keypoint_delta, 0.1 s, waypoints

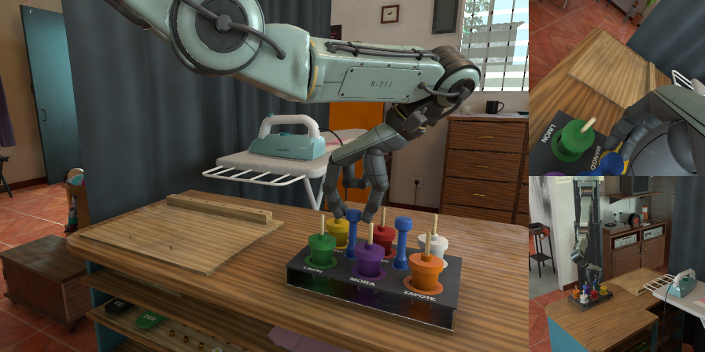R 158 215 620, 0 100 3, -79 -2 62, 28, tips 20 33 149, 31 80 150, 8 80 150, -14 48 80. Base. Camera 349, 0 23 97, 100 1 0

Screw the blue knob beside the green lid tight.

R500502501493501504508501493t500505500i500496500m500495500r500500499 B499500500
